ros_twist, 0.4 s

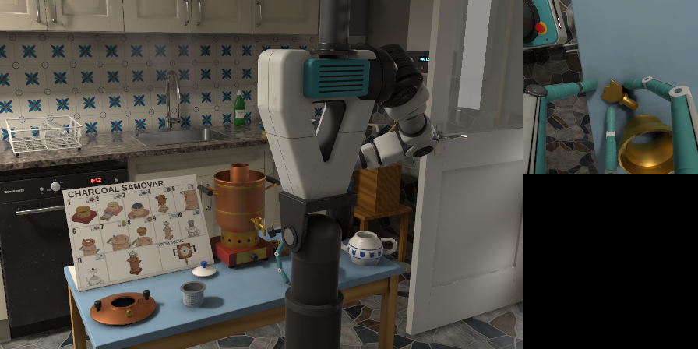R 349 -216 14, 0 -1 -100, 79 -61 1, 47, tips 0 -30 199, 26 15 200, -26 15 200. Base. Camera -770 621 698, 82 -52 -25, -54 -84 1

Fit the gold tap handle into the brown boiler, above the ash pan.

twist: {linear: {x: -0.001, y: 0.001, z: -0.002}, angular: {x: 0.00, y: 0.00, z: 0.00}}
gripper: {position: 0.048}
thumb: {thumb_x: 0.000, thumb_y: 0.000, thumb_z: 0.000}
index: {index_x: 0.000, index_y: 0.000, index_z: 0.000}
middle: {middle_x: 0.000, middle_y: 0.000, middle_z: 0.000}
cmd_vel: {linear: {x: 0.000, y: 0.000}, angular: {z: 0.000}}
